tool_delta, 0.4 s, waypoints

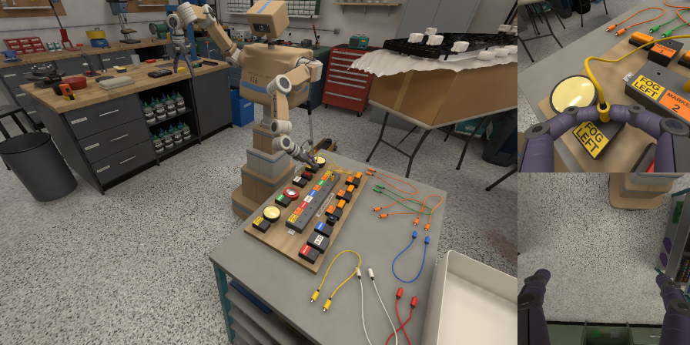R -408 329 1340, -1 100 -2, 80 0 -60, 126, tips 0 -74 146, 0 74 147. L 291 656 945, 79 58 17, 17 6 -98, 8, tips 0 13 130, 0 -12 130. Base. Camera 1551, 0 60 80, 100 0 0

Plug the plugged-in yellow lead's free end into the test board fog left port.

R500500500i500500500 L495500504500500500492t500479482i500529477
